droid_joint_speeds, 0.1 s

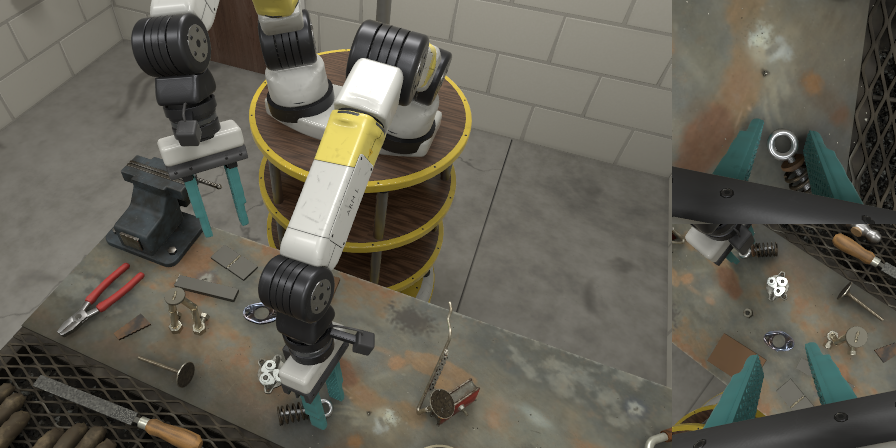R joints -28 23 -15 88 10 56 141, 646 23 1129, 22 25 -94, 74 -67 0, 45. L joints -1 51 -6 68 -20 54 92, 771 247 920, 13 21 -97, 99 -11 11, 43. Camera 1056 382 1722, -60 -26 -76, -40 92 0

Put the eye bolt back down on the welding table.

[0.00, 0.00, 0.00, 0.00, 0.00, 0.00, 0.00, 0.59, -0.01, -0.06, 0.00, -0.04, 0.01, 0.09, -0.03, 0.61]
